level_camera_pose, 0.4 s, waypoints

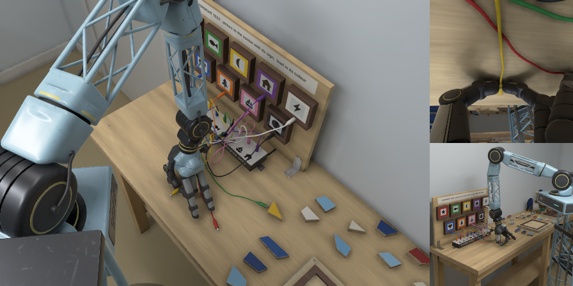R -118 1150 671, -21 94 -27, 67 -6 -74, 4, tips 0 -16 158, 30 124 158, 0 12 160, -30 117 164. Base. Camera 1156, 0 80 60, 100 0 0
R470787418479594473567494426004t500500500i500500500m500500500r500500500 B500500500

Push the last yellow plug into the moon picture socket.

R470783418479594473568495427000t500507497i500490508m500488493r500488508
